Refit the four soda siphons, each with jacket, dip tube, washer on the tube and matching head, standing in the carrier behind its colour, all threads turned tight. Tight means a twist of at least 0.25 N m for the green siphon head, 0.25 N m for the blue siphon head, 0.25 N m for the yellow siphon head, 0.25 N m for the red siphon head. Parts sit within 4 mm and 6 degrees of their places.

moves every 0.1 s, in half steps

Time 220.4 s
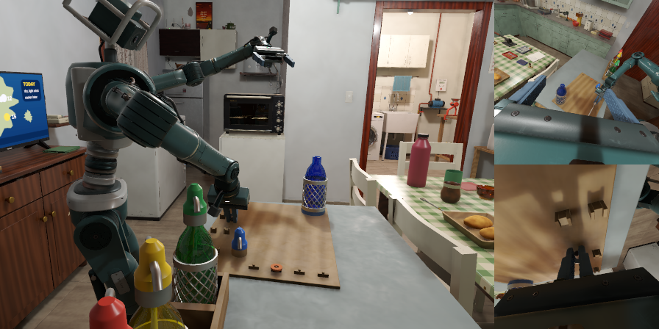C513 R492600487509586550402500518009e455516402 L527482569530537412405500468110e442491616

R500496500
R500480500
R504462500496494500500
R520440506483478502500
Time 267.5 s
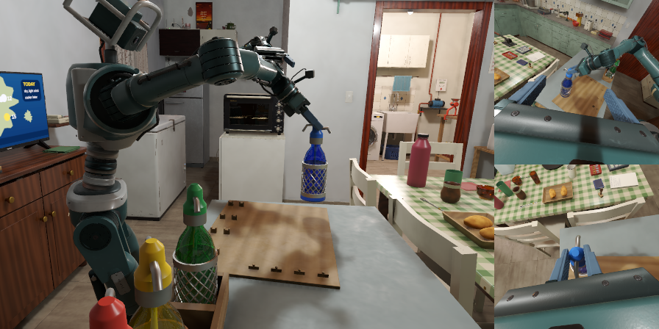C513 R556530506571571502503500400026e485488437 L528482569530537412405500468110e442491616

R463492411500520500500
R461498407500522500500
R461498407500522500500e459512440
R461498407500522500500e457514444
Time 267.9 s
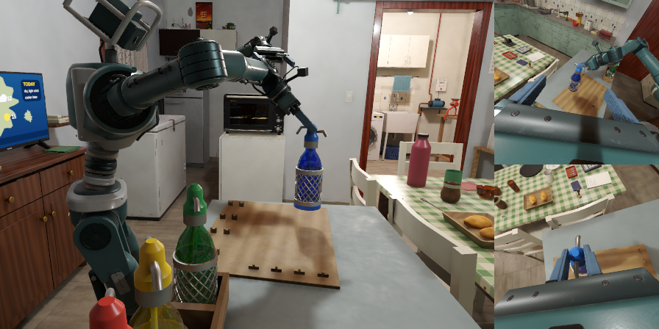C513 R547530483570571489485500401026e477491423 L528482569530537412405500468110e442490616

R461496407501522498500e453520444
R459498406501522498500
R458496408500522500500
R460496409498522499500
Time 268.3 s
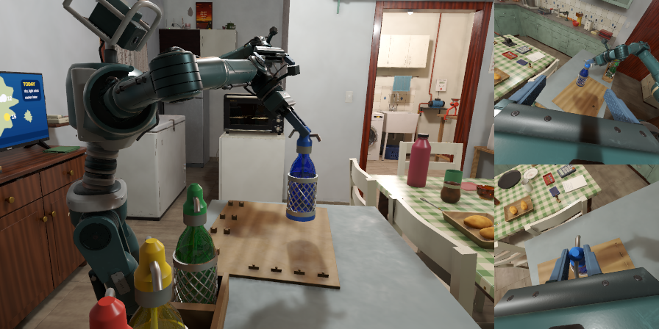C513 R540530465567571480471500404026e467497411 L528482569530538412405500468110e442491616

R460496409498522499500
R461496410500522500500
R461496407501522498500
R460496409501520498500
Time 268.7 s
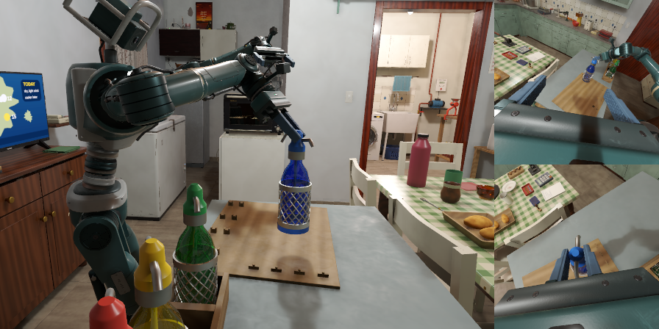C513 R531530441563571467453500412026e455507402 L528482569530537412405500468110e442490616

R460496409500520500500
R460496409500522500500
R460496409498522499500
R460496409498522499500e449548489
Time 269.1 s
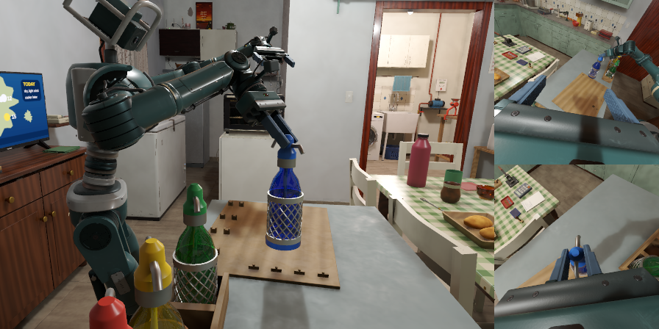C513 R522530421556571457440500420026e442517396 L528482569530537412405500468110e442491616

R460496409501522498500e452550493
R460496409501522498500e453546496
R459496411500520500500
R459496411500520500500
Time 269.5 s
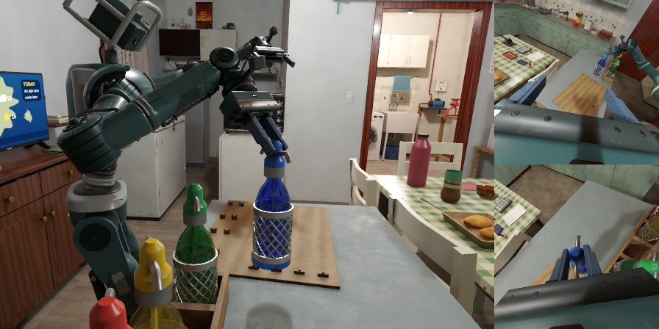C513 R513530400549571449428500431026e432527395 L528482569530537412405500468110e442491615

R459498411500522500500e448504495
R459496411498522499500e448494495
R459496411498522499500e452496497
R459496411501522498500e458496498
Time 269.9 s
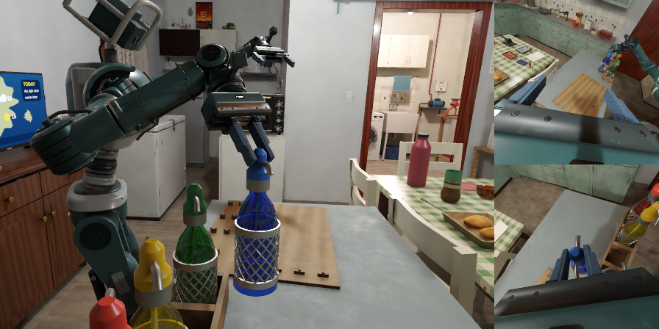C513 R506530382541571442418500442026e421528394 L528482569530538412405500468110e442490616

R457496414500522500500e466500500
R450496419500520500500e463496501
R441496426498520499500e458496503
R428496440498522499500e450498505
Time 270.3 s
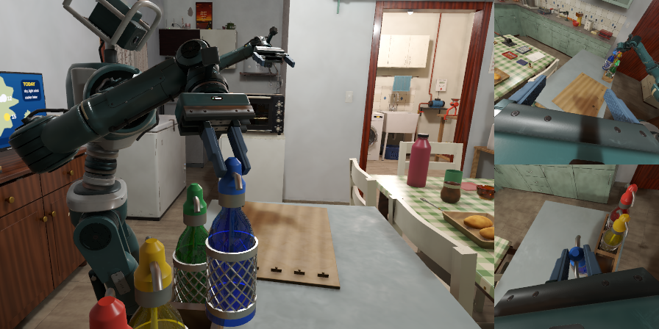C513 R493530362530571436409500458026e412527394 L528482569530538412405500468110e442491616

R418496455500522500500e440490507
R423496475500518500500
R435496491498514499500e456496511
R460496499500510500500e469492507
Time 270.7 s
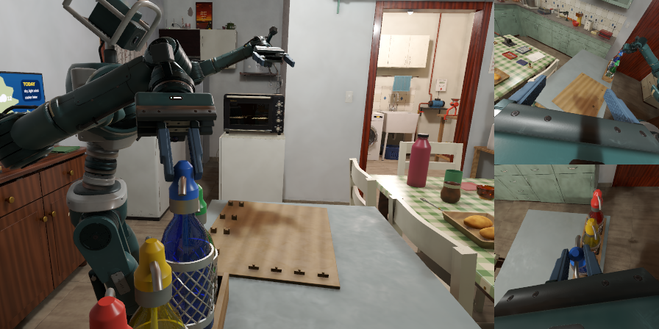C513 R477530356521571433405500470026e400526396 L527481569530538412405500468110e442490616

R483496502500504500500
hold
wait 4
R501496503
hold
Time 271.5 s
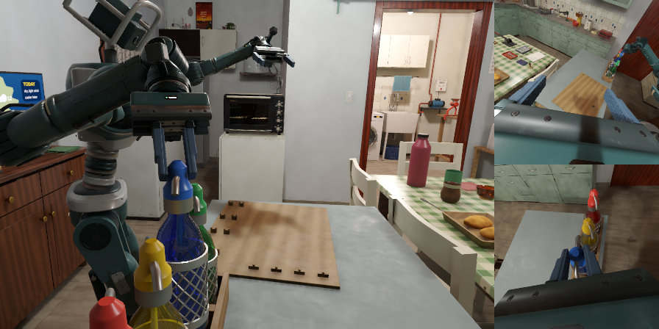C513 R477530357521571433404500471026e398525397 L528482569530538412405500468110e442491616

hold
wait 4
R498502504
R495510504
R495520504
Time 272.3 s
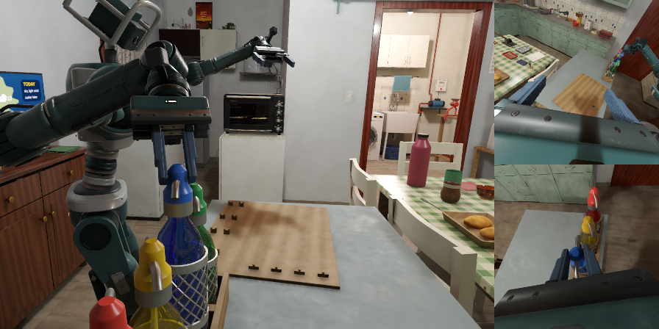C513 R476532357521571433404500471026e398525397 L528482569530538412405500468110e442491616

R498528504
R499536502
R499540502
R499542502e492516507
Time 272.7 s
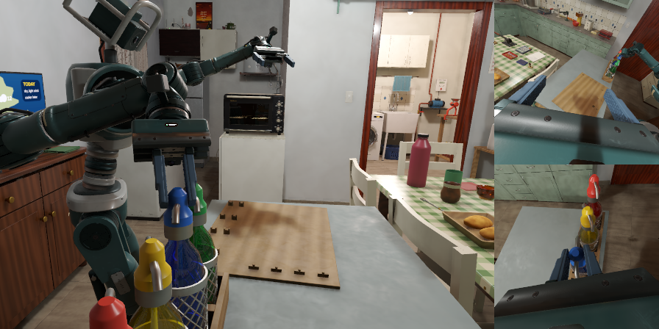C513 R476541357521571433404500471026e394527398 L528482569530538412405500468110e442491616

R499536502
R499524502
R498512504
hold
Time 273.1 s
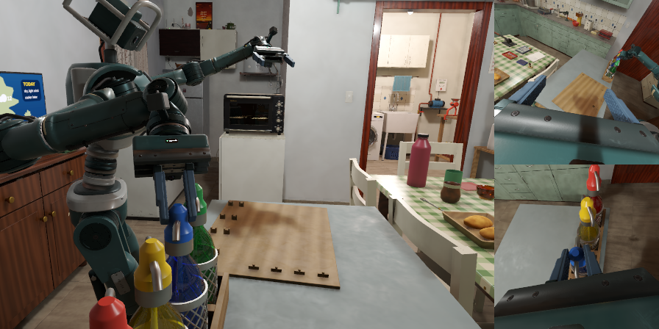C513 R476546357521570432404500471026e393529399 L527482569530537412405500468110e442490616

hold
R500502500
hold
R499498502500500500500
hold
R500498500
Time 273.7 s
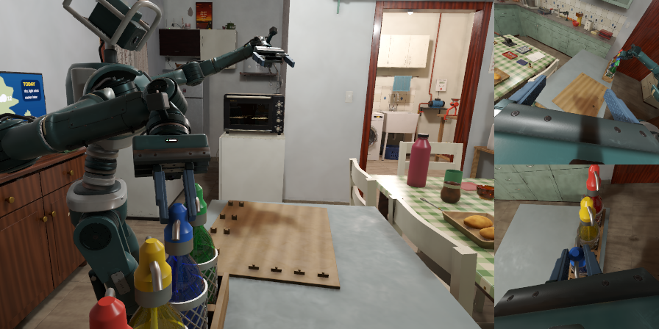C513 R476546357521570432404501471026e393529399 L528482569530538412405500468110e442491616

hold
R499498502
hold
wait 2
R500498500500500500515
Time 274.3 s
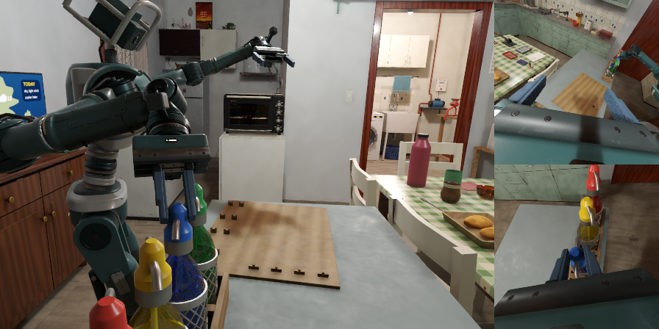C513 R476546357521570432404501471026e393529399 L528482569530538412405500468110e442490616

R500500500
hold
hold
hold
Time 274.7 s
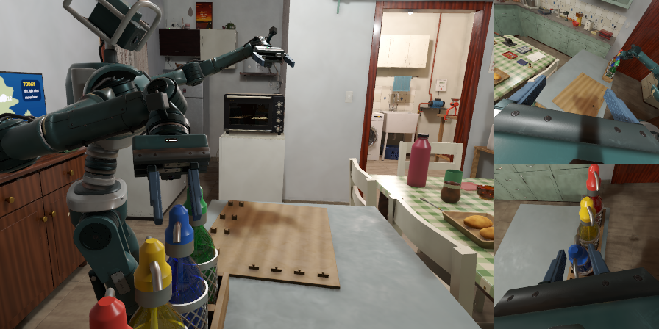C513 R476546357521570432404501471041e393529399 L527482569530537412405500468110e442490616

R498494508
R494482520502500501528
R502470539507500504500
R520458560515500506500e542470479
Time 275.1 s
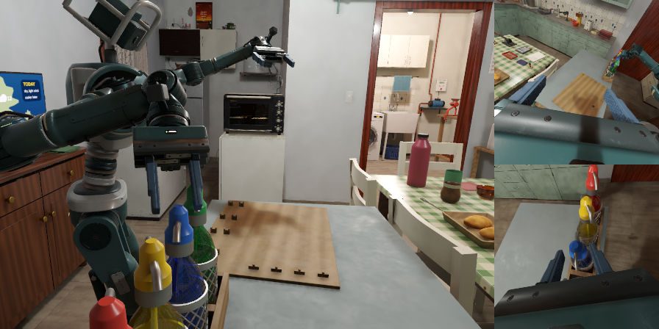C513 R476542362521572434404500471052e394528398 L527482569530537412405500468110e442491616

R537454576521500507500e555438472
R549454584527500509500e567418472
R552456586528500510500e576420476
R550462581529502509500e576434488 Le499498502
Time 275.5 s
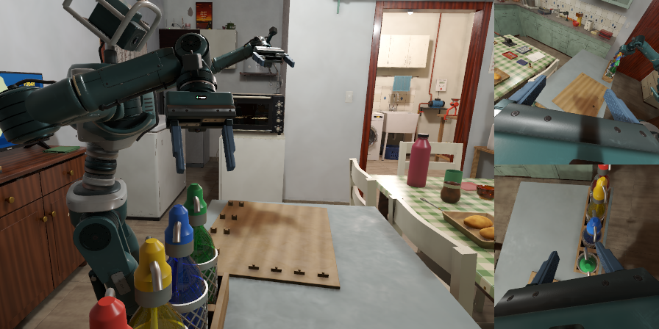C513 R485531380516584448404500470069e408513393 L527482569530537412405500468110e442491616

R541470564524502506500e559450495
R525480542516500504500e538466500
R511488522e518484500
R503496506502500501500
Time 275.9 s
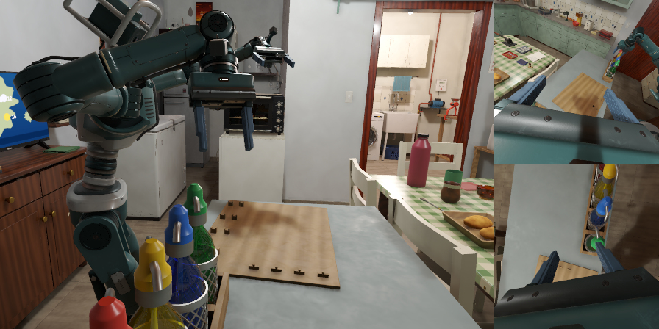C513 R491526390512590459404500471069e418505393 L528482569530537412405500468110e442490616

hold
hold
hold
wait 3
R501500498
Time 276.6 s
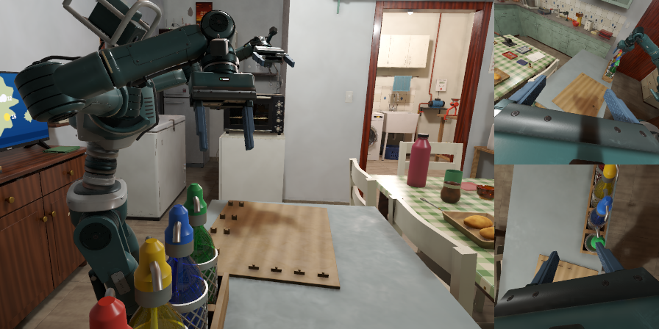C513 R491527390512591459404500471069e418505393 L527482569530537412405500468110e442490616

hold
hold
hold
hold
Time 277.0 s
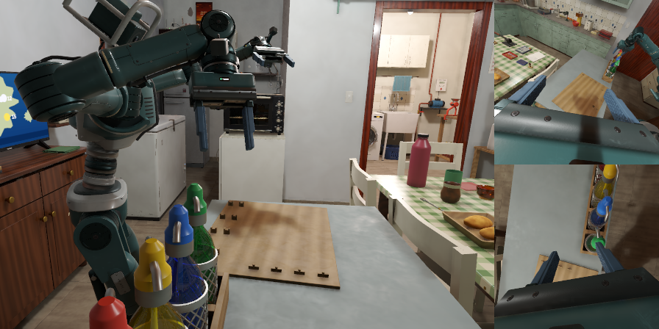C513 R491526390512591459404500471069e418505393 L527482569530537412405500468110e442490616

hold
hold
hold
hold
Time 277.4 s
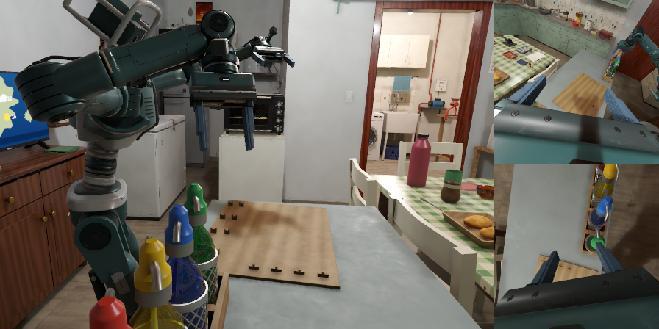C513 R491526390512591459404500471069e418505393 L527482569530537412405500468110e442490616

done
